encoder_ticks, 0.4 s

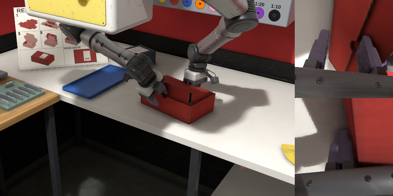R joints 65 12 -119 61 88 -51 -26, 513 -89 33, -8 2 -100, -98 17 8, 0. L joints 39 15 -104 104 0 -83 6, 327 -32 79, 56 -10 -82, 81 -14 57, 45. Torso joints 573. Camera -758 -671 701, 76 48 -45, 54 -84 3
2789,2181,693,2737,3048,1469,1756,0,2496,2215,861,3226,2046,1108,2115,45,573

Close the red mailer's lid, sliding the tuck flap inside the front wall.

2782,2178,685,2735,3034,1479,1767,0,2501,2219,869,3263,2067,1075,2104,46,572
